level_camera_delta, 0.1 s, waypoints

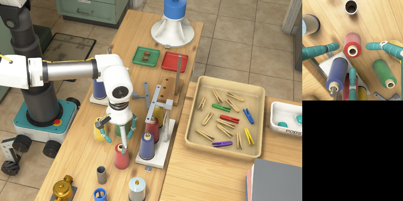R -70 1080 761, 0 100 0, -28 0 96, 62, tips 0 -38 200, 32 19 199, -32 19 200. Base. Camera 1214, 2 75 66, 100 -3 0

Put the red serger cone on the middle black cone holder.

R502508500500499501500t500501500i500500500m500500500 B500500500
